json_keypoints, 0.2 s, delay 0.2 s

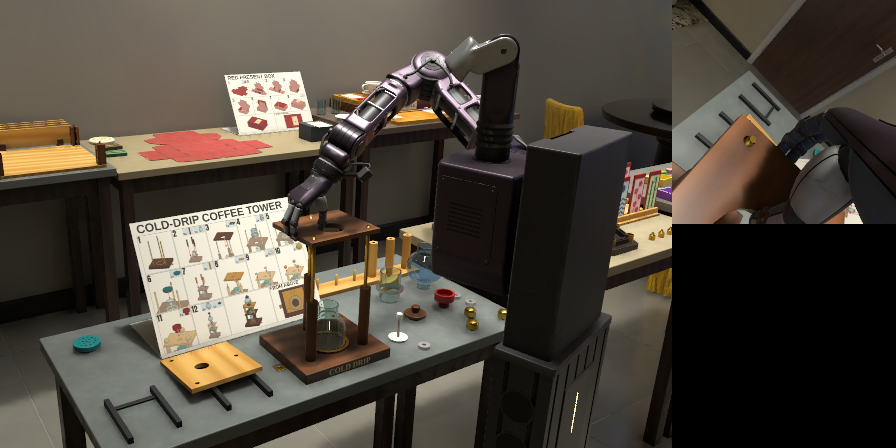R 383 115 297, 6 -4 -100, 27 96 -2, 50, tips 12 6 105, 20 68 105, 6 68 105, -8 33 49, -17 32 45. Base. Camera -497 1104 777, 60 -73 -33, -77 -64 3
{"arm": {"points": [376.2, 119.8, 416.6, 373.9, 81.6, 297.7, 392.9, 148.7, 296.2], "thumb": [12.3, 5.8, 104.7], "index": [19.8, 68.0, 105.2], "middle": [5.8, 68.3, 105.3], "ring": [-8.0, 33.1, 49.4], "little": [-16.9, 31.9, 45.2]}, "base": [0.0, 0.0, 0.000]}

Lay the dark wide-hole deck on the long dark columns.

{"arm": {"points": [375.5, 119.7, 405.5, 375.4, 88.3, 286.5, 390.3, 141.0, 285.2], "thumb": [14.7, 40.0, 97.7], "index": [18.5, 50.8, 102.2], "middle": [5.1, 51.4, 100.9], "ring": [-8.2, 33.3, 49.0], "little": [-16.3, 31.8, 45.3]}}
